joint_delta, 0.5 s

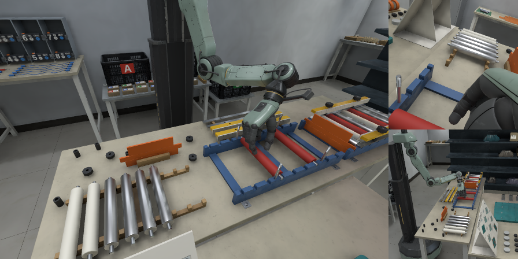R joints -17 18 87 -41 -100 111, 642 21 77, 34 -1 -94, -10 -100 -2, 19, tips 19 30 149, 20 82 150, 8 54 85, -13 49 77. Torso joints 720. Base. Camera 937 -402 487, -71 38 -59, 46 89 2

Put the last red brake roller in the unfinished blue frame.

R585472548461538402501t500500500i500500500m500499504r500499502 B500500500
